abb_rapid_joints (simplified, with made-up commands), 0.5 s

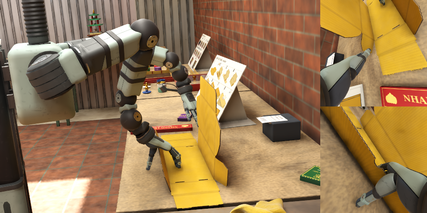R joints 111 -11 33 125 51 39 43, 388 -81 14, -2 0 -100, 100 -8 -2, 81, tips 12 -10 103, 18 89 104, 3 88 103, -11 90 102. L joints 98 23 50 54 40 -37 -116, 598 225 59, -6 27 -96, -31 91 28, 25, tips 47 -87 63, 22 -120 82, 4 -129 86, -15 -122 81. Torso joints 743. Base. Camera 56 -1273 537, 26 93 -25, 95 -29 -7
T_ROB_R: MoveAbsJ [111.2,-11.1,32.7,125.2,50.9,39.1,43.3], v10, fine, tool0;
T_ROB_R: g_MoveTo 80.6;
T_ROB_R: Set_thumb [12.2,-10.2,103.3];
T_ROB_R: Set_index [17.7,88.9,103.9];
T_ROB_R: Set_middle [3.2,88.0,103.2];
T_ROB_R: Set_ring [-10.5,90.2,102.1];
T_ROB_L: MoveAbsJ [97.6,23.4,49.5,53.8,40.4,-36.7,-115.9], v10, fine, tool0;
T_ROB_L: g_MoveTo 24.8;
T_ROB_L: Set_thumb [46.9,-87.1,62.7];
T_ROB_L: Set_index [22.1,-120.0,81.7];
T_ROB_L: Set_middle [3.6,-129.0,85.9];
T_ROB_L: Set_ring [-14.8,-121.9,81.4];
Set_torso [743.1];
Set_base [0.0,0.0,0.0];

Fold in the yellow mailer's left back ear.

T_ROB_R: MoveAbsJ [110.5,-8.7,31.8,123.2,46.6,37.3,37.5], v20, fine, tool0;
T_ROB_R: g_MoveTo 72.0;
T_ROB_R: Set_thumb [12.2,-5.2,104.3];
T_ROB_R: Set_index [17.8,78.9,104.9];
T_ROB_R: Set_middle [3.3,78.8,105.2];
T_ROB_R: Set_ring [-10.5,84.2,102.1];
T_ROB_L: MoveAbsJ [97.6,22.8,49.3,52.9,40.5,-37.4,-115.9], v10, fine, tool0;
T_ROB_L: g_MoveTo 24.5;
T_ROB_L: Set_thumb [46.8,-87.1,62.7];
T_ROB_L: Set_index [22.0,-119.6,82.4];
T_ROB_L: Set_middle [3.6,-128.8,85.5];
T_ROB_L: Set_ring [-14.6,-121.2,81.6];
Set_torso [741.8];
Set_base [0.2,0.0,0.0];
